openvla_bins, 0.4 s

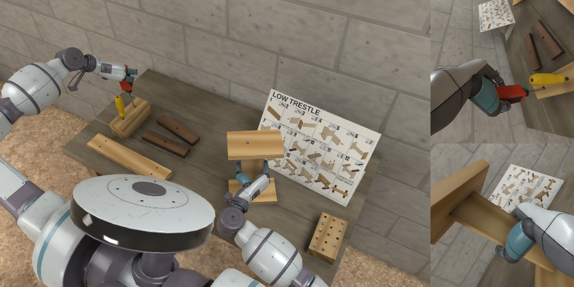R 123 58 1339, -18 -75 64, 98 -16 9, 25, tips 21 29 150, 30 81 151, 7 66 151. L -372 -277 1518, 14 -9 99, -98 -13 13, 35, tips 24 -28 153, 31 -84 154, 5 -82 154. Base. Camera 1222, -4 -64 -77

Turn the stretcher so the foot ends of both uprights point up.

128 128 128 128 128 128 21 128 128 128 128 128 128 128 128 128 132 127 121 128 128 128 42 128 128 128 128 128 128 128 128 128 128 128 128
